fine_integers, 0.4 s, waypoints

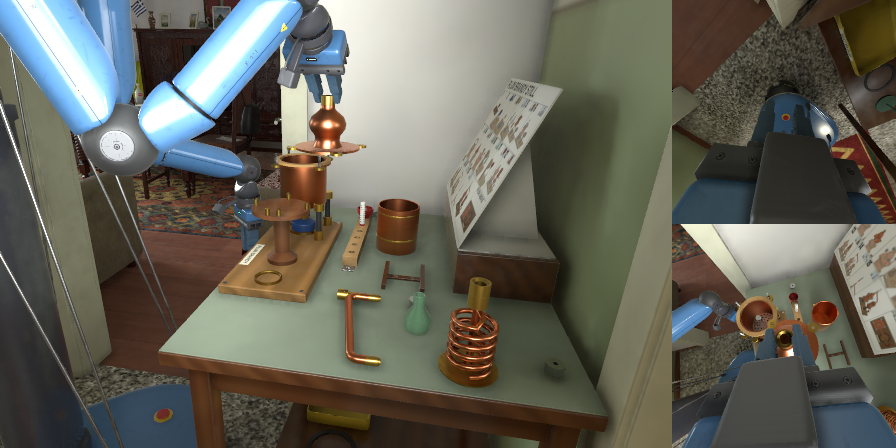R 506 27 1115, 23 68 -70, 95 -31 0, 25. L 308 344 673, 0 0 -100, 50 -87 0, 27. Base. Camera 473 -802 1176, 6 93 -35, 100 -6 2
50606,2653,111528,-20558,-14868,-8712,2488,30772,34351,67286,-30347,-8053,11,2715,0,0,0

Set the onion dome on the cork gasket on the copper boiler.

47249,12088,111243,-18268,-16834,-7796,0,30782,34369,67297,-30353,-8054,5,2715,-3,-1,-3
